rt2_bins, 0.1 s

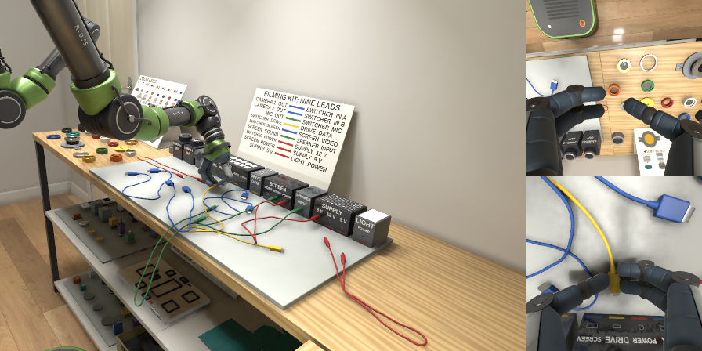R 571 -110 27, 0 0 -100, -15 99 0, 9, tips 0 -13 129, 12 11 131, -12 13 131. L 371 370 230, 0 0 -100, 18 98 0, 20, tips 0 19 130, 12 -18 131, -12 -18 131. Base. Camera -92 -966 447, 67 66 -33, 72 -69 7

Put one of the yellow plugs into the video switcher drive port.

0 128 128 134 128 128 128 249 128 128 128 128 128 128 128 128 128 128 128 128 128 128 128 213 128 128 128 128 128 128 128 128 128 128 128 128
